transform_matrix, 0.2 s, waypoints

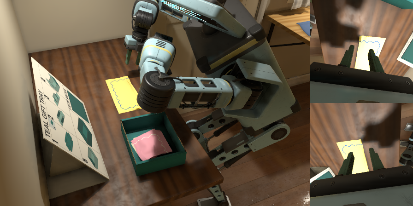R 458 -161 88, 26 7 -96, -93 -24 -27, 40. L 404 49 88, 27 7 -96, 94 21 27, 37. Base. Camera 473 998 823, -8 -76 -65, -100 9 2
right matrix: 0.250 -0.932 0.264 0.458 -0.968 -0.241 0.067 -0.161 0.001 -0.272 -0.962 0.088; gripper: 0.040
left matrix: -0.224 0.938 0.265 0.404 0.975 0.213 0.067 0.049 0.006 0.273 -0.962 0.088; gripper: 0.037
base: 0.000 0.000 0.000

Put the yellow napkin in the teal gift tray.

right matrix: 0.249 -0.930 0.271 0.459 -0.968 -0.240 0.069 -0.166 0.001 -0.280 -0.960 0.091; gripper: 0.045
left matrix: -0.155 0.958 0.243 0.408 0.988 0.146 0.052 0.046 0.015 0.248 -0.969 0.090
